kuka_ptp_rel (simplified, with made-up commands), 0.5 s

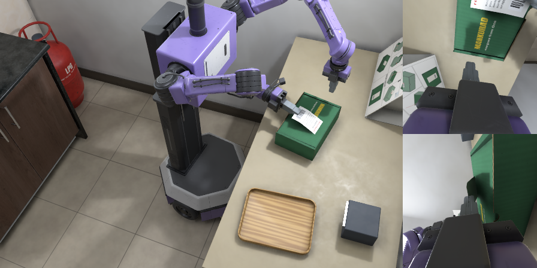R joints 107 -17 48 107 -12 133 5, 470 42 917, 98 -14 -13, -14 -1 -99, 0. L joints 119 35 56 88 -39 -89 -23, 557 188 962, 1 -1 -100, -100 4 -1, 0. Torso joints 720. Base. Camera 786 -1059 2251, -36 49 -79, 86 51 -7

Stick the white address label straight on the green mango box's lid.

R: PTP_REL {A1 -1.90, A2 -0.23, A3 -0.74, A4 -1.10, A5 -1.55, A6 0.61, A7 -0.37}
R: GRIP(0.1)
L: PTP_REL {A1 0.01, A2 0.05, A3 0.00, A4 0.02, A5 0.00, A6 0.00, A7 -0.02}
L: GRIP(0.2)
